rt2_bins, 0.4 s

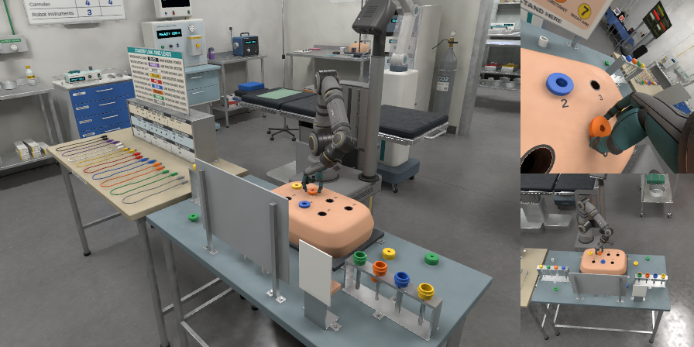R 311 159 133, 0 0 -100, 50 -87 -1, 22, tips 13 15 105, 13 61 106, 5 38 53. Base. Camera 1273 981 757, -60 -69 -40, -74 67 -4

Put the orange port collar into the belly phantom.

0 128 128 126 128 128 128 233 128 128 128 128 128 128 128 128 128 128 128 128
